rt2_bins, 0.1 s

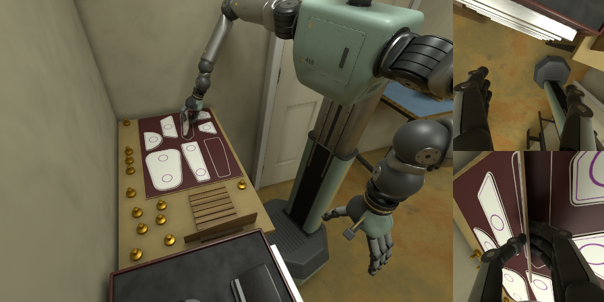R 371 -581 901, 38 -17 -91, -83 37 -42, 0, tips 0 -11 144, 23 6 146, 0 5 146, -23 5 146. L 379 380 1116, -1 0 -100, 0 -100 0, 126, tips 0 76 145, 23 -74 147, 0 -74 147, -23 -74 147. Base. Camera 807 451 1676, -42 -61 -67, -83 55 2

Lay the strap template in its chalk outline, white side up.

0 128 128 127 128 128 128 255 128 128 128 128 128 128 128 128 128 128 128 128 128 128 128 128 128 128 0 128 128 128 128 128 128 128 128 128 128 128 128 128 128 128
